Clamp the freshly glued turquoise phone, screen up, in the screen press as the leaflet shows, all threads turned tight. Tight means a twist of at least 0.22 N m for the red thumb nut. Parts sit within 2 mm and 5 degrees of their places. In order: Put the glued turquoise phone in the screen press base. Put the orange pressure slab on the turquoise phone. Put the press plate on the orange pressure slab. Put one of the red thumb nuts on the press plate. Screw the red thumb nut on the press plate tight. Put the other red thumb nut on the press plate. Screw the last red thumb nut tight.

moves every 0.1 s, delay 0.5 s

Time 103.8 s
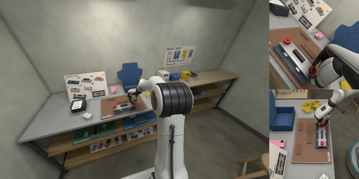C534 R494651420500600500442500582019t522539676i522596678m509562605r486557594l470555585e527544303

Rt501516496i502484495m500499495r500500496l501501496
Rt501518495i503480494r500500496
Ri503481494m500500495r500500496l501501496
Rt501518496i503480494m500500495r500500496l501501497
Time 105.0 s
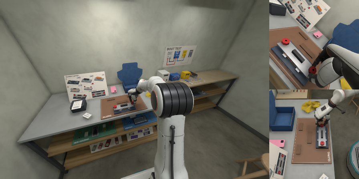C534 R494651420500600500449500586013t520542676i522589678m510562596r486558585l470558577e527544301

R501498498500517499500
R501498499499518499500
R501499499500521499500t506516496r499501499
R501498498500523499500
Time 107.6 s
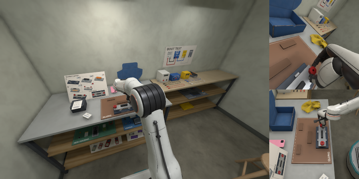C534 R494650421500600501581500558015t517541676i522589678m509564589r485561579l469559572e511550309

Rt503497501i499506500m500496507r500498505l501497508
Rm500499510r500498509l500499506
Rt502497500i500502500m500500509l501500503
R500495499500497500500t501492500i500508500m500502505r500499507l501500502
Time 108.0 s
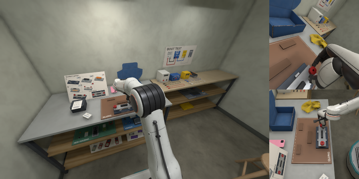C534 R494650421500600501582500557019t517538676i522592678m509564589r485561579l469559573e511550309

R500489499500492500500t501487500i500512500m500501503r500500503l501500502
R501479499500489500500m500501503r500500503l500500502
R502469498500488500500l500500502
R502460495500488501500l501500502
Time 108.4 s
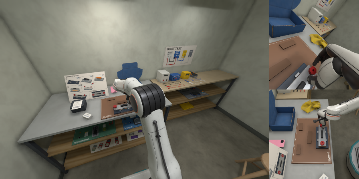C534 R494650421500600501582500557026t520533677i522600678m509561601r486558589l469556580e511550309

R502454493500487501500
R503456492499487500500l501499501
R503465491499488500500
R502475493500489500500
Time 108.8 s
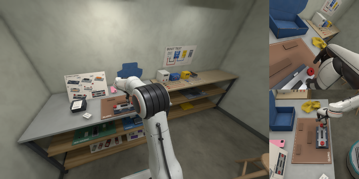C534 R494644420500600501574499567044t521522677i522611678m509562605r486557593l469556582e513548306

R502484495500491500500
R501492497500494500500
hold
hold
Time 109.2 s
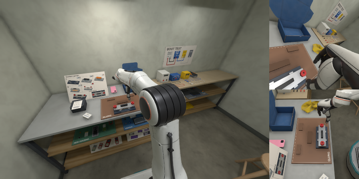C534 R495625417500600500558500582045t521520677i522612678m509562606r486557594l470555584e519541294

hold
hold
hold
hold
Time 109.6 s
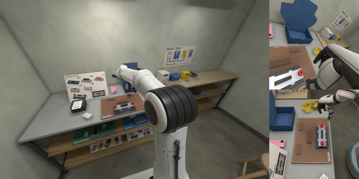C534 R495620416500600500550500587045t521520677i522612678m509562606r486557594l470555584e521540290

hold
hold
hold
hold
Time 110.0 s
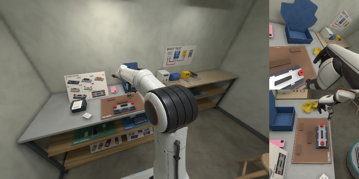C534 R495620416500600500550500587045t521520677i522612678m509562606r486557594l470555584e521540290

hold
hold
hold
hold
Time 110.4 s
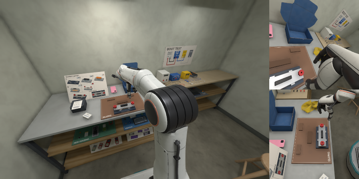C534 R495620416500600500550500587045t521520677i522612678m509562606r486557594l470555584e521540290

done
